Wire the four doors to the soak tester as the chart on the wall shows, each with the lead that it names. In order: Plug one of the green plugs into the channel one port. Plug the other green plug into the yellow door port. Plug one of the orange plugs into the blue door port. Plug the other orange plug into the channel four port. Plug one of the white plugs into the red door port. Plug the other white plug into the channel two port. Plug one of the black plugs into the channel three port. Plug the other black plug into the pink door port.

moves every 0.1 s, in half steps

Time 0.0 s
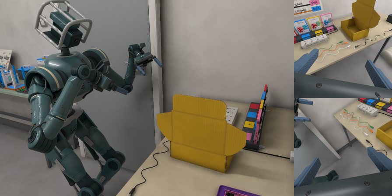C522 R464601514558558557563512424110e396623445 L505605596551546428414525455110e457648658

R500500500500500500460 L500500500500500500460
R499502506507500505460 L491500493498506504460
R493506515517498514460 L476500480497516508460
R490508525533496525460 L457500468493526515460
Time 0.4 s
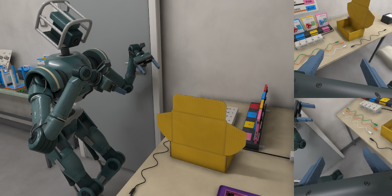C522 R463601516554556562563522425085e397624445 L502605593544547423410521461081e457648657

R487508531543496532460 L442500459490534521460
R486504538552496539466 L430496457487540527500e506496499
R486500540559496547500 L420494457485546534500e503492508
R488496537563496550500 L416490464486548538500e506496499
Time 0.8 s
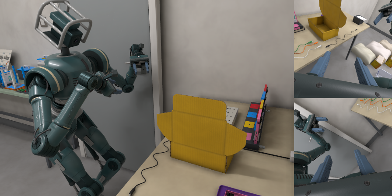C522 R460602524537542583551566444049e396632449 L487604585509545411401498489053e459647657

R491492533563496552500 L417486470484548540500e511504485
R495488529563498554500 L419482478484546542500e510510477
R498484526562498556500 L426478485486542544500
R504484520560498557500 L433472492486540548500
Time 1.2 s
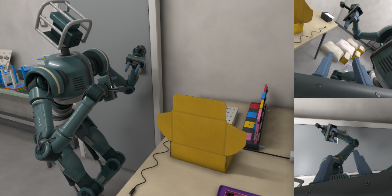C522 R460599530525512596518597483047e394642456 L471600580469533411407469521046e461648653

R509484513560498557500 L441466496487540549500
R517486508558498559500 L452462501489538551500
R521488506558496559500 L460460504489538553500
R526492503556496561500e486538540 L470456505491536555500
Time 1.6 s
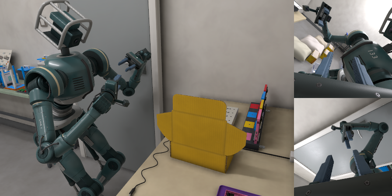C522 R463596531524482595476594524047e391649462 L461592581437508422434441547046e462650648

R530496499556496561500 L480454504493534557500
R534500497554496561500 L492450503496532561500
R540506494554496561500 L504448502498532564500
R542512494552496557500 L518450498500530564500
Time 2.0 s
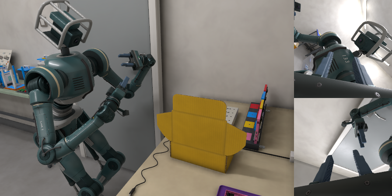C522 R471597530535459584440559554047e388656469 L460582581425476439478422559046e462653643

R542516494547496554500 L529454493502526560500e497514470
R538518496541496548500 L533460489503522554500
R532518497534496539500 L533466487505518548500
R524518498525498530500 L531474487504514538500
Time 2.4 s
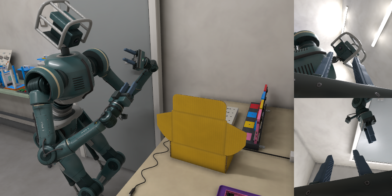C522 R478600530547450572425520563047e386659474 L466573579430450449517419557046e461655638

R520514498518498522500 L525482490503510528500
R512508499511498515500 L517490492502506518500
hold
hold
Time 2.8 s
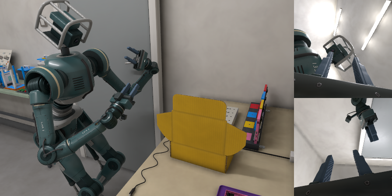C522 R480602529551449569423509563047e385660474 L469572578434443451527421555046e461655636

hold
R500498500 L500496500
R500488500e500492504 L500488500e500488500
R500476500e501478506 L498476500e498476500
R500464500e498464504 L498464500e496464500
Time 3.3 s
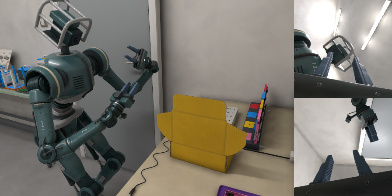C522 R480599529551449569423509563047e385657475 L469569578434443451527421555046e462653636

R500456500e500456500 L500456500e500456500
R500446500e504452496 L500446500e504452500
R500444500e505452493 L500444500e506452499
R500450500e504454496 L500450500e504454500
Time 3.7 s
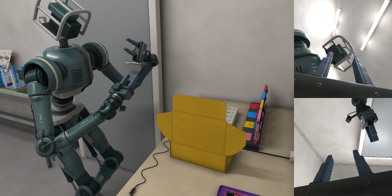C522 R480589529551449569423509563047e386648474 L469558578434443451527421555046e462643636

R500454500e500456498 L502456500e500456502
R500456500e500456500 L500456500e498456500
R500456500e500456500 L500456500e498456500
R500458500e498458502 L500458500e498458500
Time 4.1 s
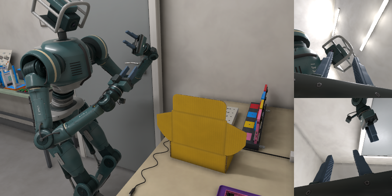C522 R480579529551449569423509563047e386638474 L469549578434443451527421555046e463634636

R500458500e498458500 L500458500e498458500
R500458500e498456500 L500458500e498458500
R500456500e498456500 L500456500e498456500
R500454500e500456500 L500456500e500456500
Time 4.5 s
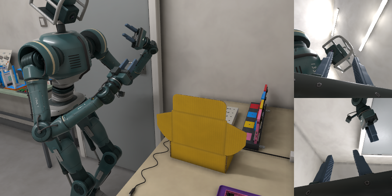C522 R480570529551449569423509563047e386629474 L469540578434443451527421555046e462625636

R500456500e498458500 L500458500e500458500
R500458500e498458500 L500458500e498458500
R500458500e498456500 L500456500e500456500
R500456500e498456500 L500456500e500456500
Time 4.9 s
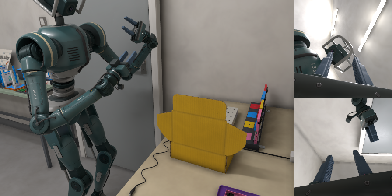C522 R480561529551449569423509563047e386620474 L469531578434443451527421555046e462615636

R500462500e496458502 L500460500e496458502
R500470500e495464509 L500470500e490464503
R500484500e495478507 L500484500e492478501
hold
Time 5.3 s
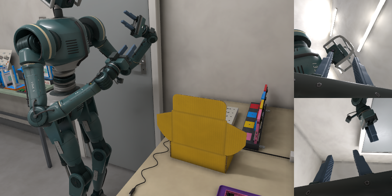C522 R480555530551449569423509563047e385613475 L469525578434443451527421555046e461608636

hold
hold
hold
hold
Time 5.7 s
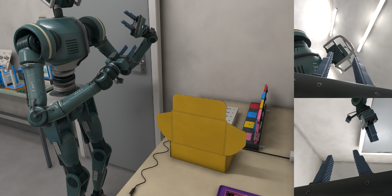C522 R480555529551449569423509563047e385613475 L469525578434443451527421555046e461608636

R510506501507500509500 L515492491503504514500
R520516500516500523500 L532484481507508529500
R530526501525498534500 L551478469508512545500
R536534503530498539500 L568478457511514555500
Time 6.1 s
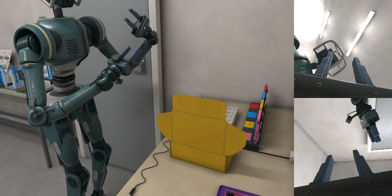C522 R485559530559450563423488562047e385613475 L476521573445431452548427549046e462608635

R543544504532500545500 L587482441514514567500
R547552506533502549500 L604490428519512575500
R547558508529504549500 L613502417521508576500
R543560508524506546500 L616518411521502574500
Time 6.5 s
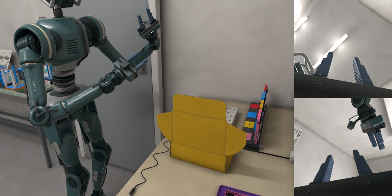C522 R494570531576461552435449557047e386613475 L497519558480419445583456535046e463608631

R539562508520508542500 L614534409523496572500
R535560509514508541500 L610546411523492568500
R531560509510508537500 L606560415524486564500
R527560507505510536500 L605574420526480562500
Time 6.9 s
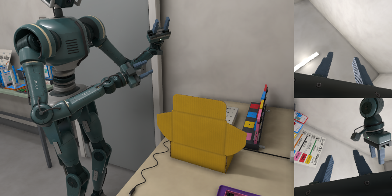C522 R501582533587479544455428554047e390610472 L520529539521429432593492536046e466606627

R523562506499512534500e531470467 L600588428529472555500
R520562504493512533500 L594598437533468551500
R518564500487512533500 L587610445539464547500
R514566499483510534500 L580618456544460542500e527476489
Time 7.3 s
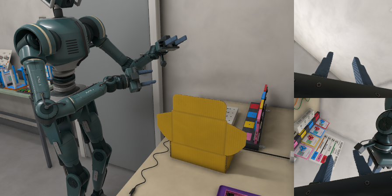C522 R505595534593503536478424561047e396604466 L539550526557460428581512557046e469604623

R508568497475510535500 L571628469553456533500
R502570496469508533500 L563634482561456528500
R495568494465504533500 L548634493568460522500
R491564493461500534500e546448479 L532628503574466517500
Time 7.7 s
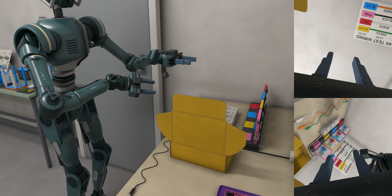C522 R505610533591532528499436577047e405595461 L551577522581502441559493581046e475599620

R485560489457496532500e546444481 L521622514578472515500
R479556486457492532500e543448486 L514614525580476512500
R472552485457490532500e537452488 L507606533581482510500
R470548483457486532500e537452492 L500598538581488510500
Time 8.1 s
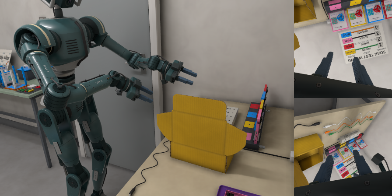C522 R501621529579559518505464593047e413585458 L553600527587535466548451573046e480594616

R466544481457484532500e534454497 L494590545582494512500
R464542477457482532500e532456499 L491586549582496514500
R459536474457480532500 L489576555580498514500
R457534472459478532500 L486572560580502516500
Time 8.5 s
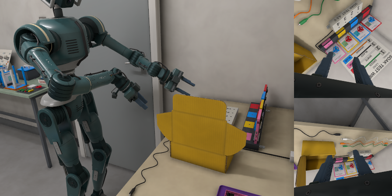C522 R493630524562579506496495600047e420576457 L552617537584554495552423536046e482590613

R455528470461476534500 L482564564580504520500
R453524468461476536500 L478558566579504525500
R451520467463474536500 L476550567577506527500
R449518467465472537500e523464506 L474548569577506529500
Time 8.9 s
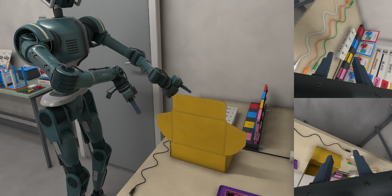C522 R483635517540591493476518595047e424569458 L548630551575561525565425489046e483588609

R446512465467472537500e521464506 L475540573575506531500
R447508467470472539500 L473534571573504533500
R449504469474472539500 L470526567568504534500
R453500472477474534500 L470520559560502534500
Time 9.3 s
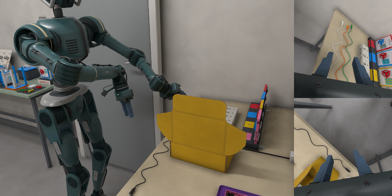C522 R472636510518596479451527583047e428563459 L542637566564556553577456454046e483587606

R461498476481478530500 L475514551549500529500
R468498483486484523500 L480510538539500524500
R477498486490488519500 L485506532530500519500
R481498490491490515500 L488504523522500516500
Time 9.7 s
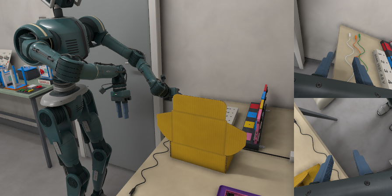C522 R466636507505596471438526574047e429560459 L539639574555549568582482446046e482587603

R489498493495494511500 L493502513513500509500
hold
hold
hold
B502501501
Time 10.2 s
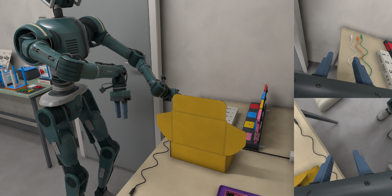C522 R465636506503595470436525572047e430560460 L538639575554548570583487445046e482588603

B510502505
L500500500 B521505510
B532508515
B542511520
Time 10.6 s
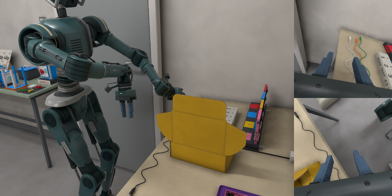C522 R474636507504595470434525571047e440560460 L545638577552547571584486447046e489588604

B551514524
B558516528
B563517530
B566518532
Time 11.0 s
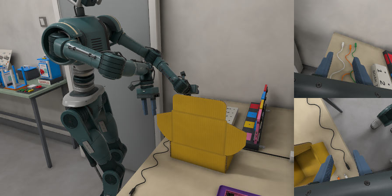C522 R502636512506595470429525566047e472560462 L568639587547548575588486454046e510588609

B567518533
B566518532
B563518531
B559517529
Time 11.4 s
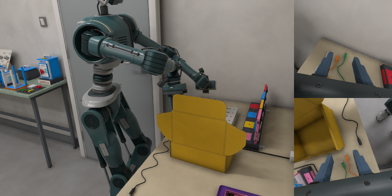C522 R536636520508595471423525559047e510560467 L594639601539548579592487462046e534588618

B553514526
B545512522
B536509517
B526507512
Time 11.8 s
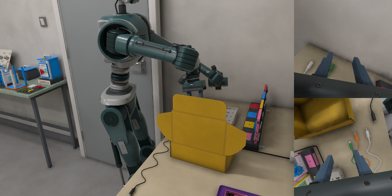C522 R559636527510595471419525554047e537560473 L612639612534548581594487469046e550588625

B514503507
hold
hold
hold
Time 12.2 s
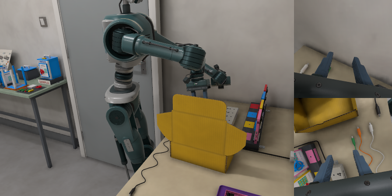C522 R563636529511595472419525553047e542560475 L615639614533548582594486470046e553588626

hold
hold
hold
hold
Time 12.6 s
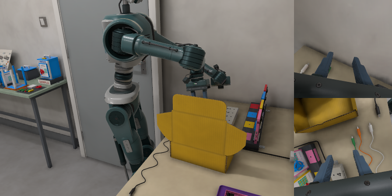C522 R563636529511595472419525552047e541560475 L615639614533548581594486470046e553588626

R500504498492500503500 L504510498498502502500
R500510496482500506500 L510524497497502506500
R498518496475500510500 L514538495493504511500
R495524494469500517500 L513550493491506513500
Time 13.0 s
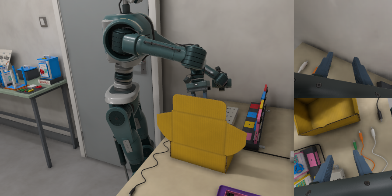C522 R563638528506591459417527549047e544561480 L617644614532552579594491468046e553588624

R493536495468500525500 L509562489488508519500
R494546497471500531500 L501570492484512524500
R494556501485502534500 L486564499482514522500
R494556505499502532500 L471548513484516518500
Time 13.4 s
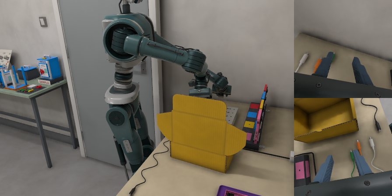C522 R561648527486583446413515546047e546568493 L616657613530564571592501461046e551591621

R496546504508502525500 L464520528485514511500
R498532504512500517500 L465498535486512503500
R498520502511500509500 L475500529492508499500
R500514502509500505500 L486512517496504498500
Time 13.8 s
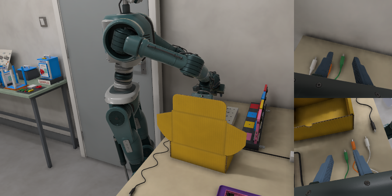C522 R561654528476584451412502547047e545573495 L609659618533570563588500453046e548593639

R500508500 L494514505
hold
L500500500
hold
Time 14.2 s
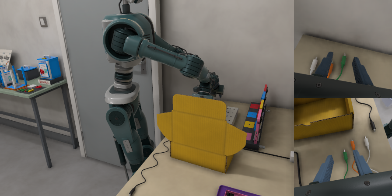C522 R561655528475584452412501547047e545574495 L609660619533571563588500453046e547593640

L500502500500500500478
L506510503506502497500
L512520503512504495500
L508526501512504495500
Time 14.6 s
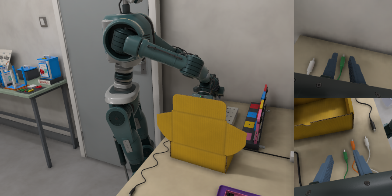C522 R561655528475584452412501547047e545574495 L611663619536567565588500452024e547594637

L502526498508504495500
hold
L500506498
hold
L500500500
hold
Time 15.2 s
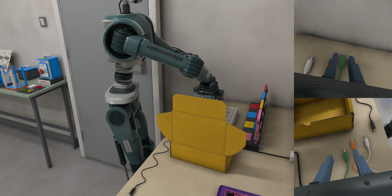C522 R561655528476584452412501547047e545574495 L611666619538565566587500450024e547596634

L500504502
L502510502
L502512502
L502510502
